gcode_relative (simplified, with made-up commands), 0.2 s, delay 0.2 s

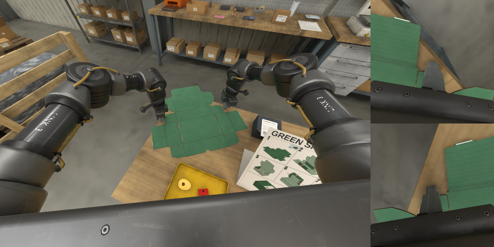R 662 -313 13, 7 0 -100, -99 -15 -7, 0. L 599 93 12, 0 2 -100, 99 15 0, 0. Base. Head -5 55. Camera 121 -6 639, 57 -5 -82, -9 -100 0

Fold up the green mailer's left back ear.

T1 G91 G1 X-0.1 Y4.0 Z1.5
T2 G91 G1 X0.1 Y-4.0 Z0.2 A0.0 B0.0 C0.0 S0.5
